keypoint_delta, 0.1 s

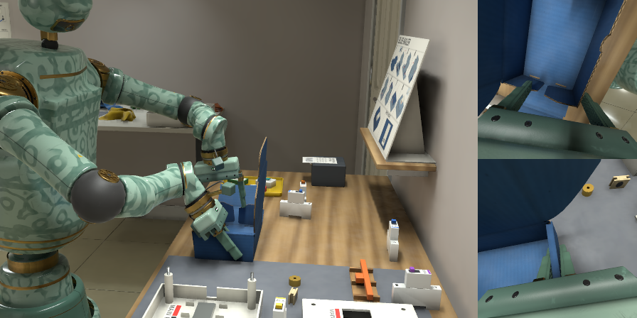R -2 511 1123, 60 79 -9, -11 -3 -99, 11. L -37 471 1329, 16 99 -2, -98 16 10, 95. Base. Camera 533, 0 25 97, 100 -1 0

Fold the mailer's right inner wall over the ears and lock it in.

R499505501507497509503494480 L502501500500500499500501499 B500500500
